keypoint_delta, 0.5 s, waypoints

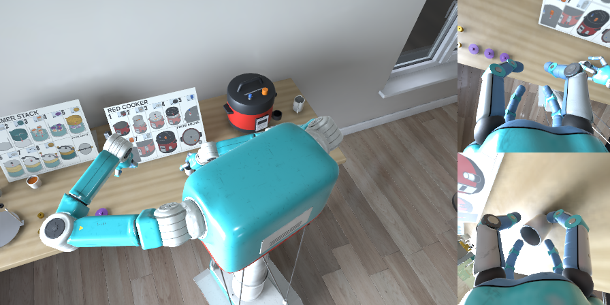R -192 1318 886, -50 85 19, 30 37 -88, 58, tips 0 -35 123, 35 0 123, 0 36 123, -35 0 123. L -403 1035 717, -24 91 34, 20 -29 93, 48, tips 0 31 123, 30 0 123, 0 -31 123, -31 0 123. Base. Camera 1356, -1 80 59, 100 1 0

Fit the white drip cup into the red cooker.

R500500500503503491498496508t500505500i495500500m500495500r505500500 L500500500501499504499501496t500500500i500500500m500500500r499500501 B500500500
